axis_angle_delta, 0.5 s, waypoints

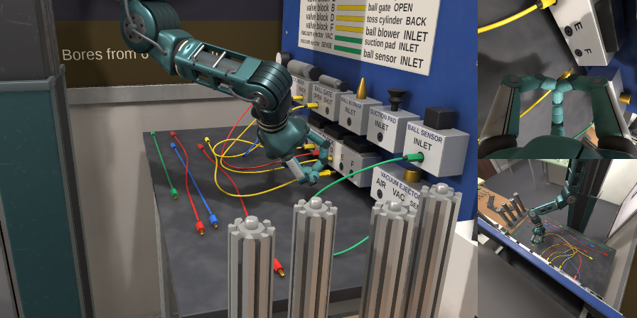R 421 -150 53, 67 -3 -75, 34 -88 33, 1, tips 0 -10 137, 5 3 134, -9 5 137. Base. Camera 55 -895 375, 25 91 -34, 97 -26 1

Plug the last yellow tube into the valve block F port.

position: 1.8 0.7 -0.8; rotation: 0.00 -0.16 0.99 8.2; gripper: 0.3; thumb: 0.0 1.5 -1.1; index: -1.4 -0.8 -1.2; middle: 1.9 -1.1 -1.7
base: 0.0 0.0 0.1
